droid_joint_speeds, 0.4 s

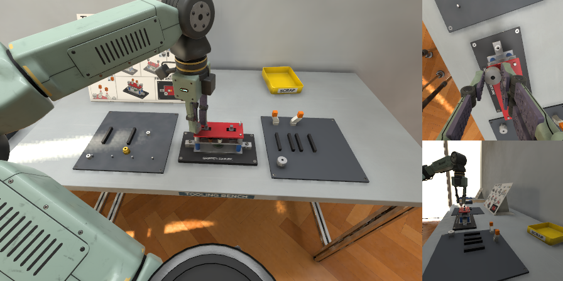R joints -71 114 70 114 60 97 -120, 618 44 978, 0 0 -100, 94 -34 0, 24. Torso joints 591. Base. Camera 235 1 1320, 68 1 -73, 1 -100 0

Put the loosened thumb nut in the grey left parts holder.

[-0.02, 0.07, 0.04, 0.00, -0.04, -0.07, -1.40, 0.88, 0.004, 0.000, 0.000, 0.000]
